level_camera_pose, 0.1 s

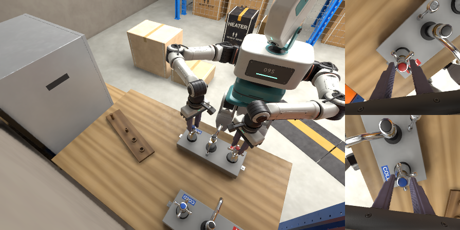R 86 724 508, 0 100 0, -83 0 -56, 35. L 279 721 385, 0 100 0, -40 0 92, 35. Base. Camera 870, -2 78 63, 100 3 0
R521681377500600500417500444035 L570680346500600500460500592035 B500500500

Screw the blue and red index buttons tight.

R521681377500600500423500436035 L570680346500600500452500588041
